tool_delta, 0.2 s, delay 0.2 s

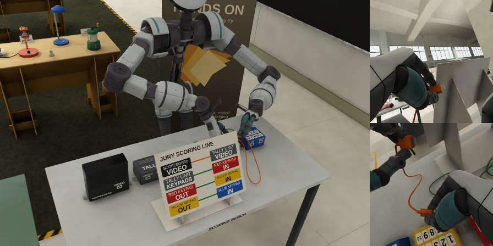R 300 1114 1430, 71 65 28, -5 44 -90, 0, tips 22 43 152, 24 71 155, 9 56 79. L 341 996 1325, -43 50 -75, -4 82 57, 12, tips 21 -40 153, 29 -75 155, 6 -70 155. Base. Camera 1268, 3 58 81, 100 -6 0

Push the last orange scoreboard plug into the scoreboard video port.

R475481426509515532501t502509497i502490497m500500500 L592475531480521519488t502475492i500517494m501508497 B500500500
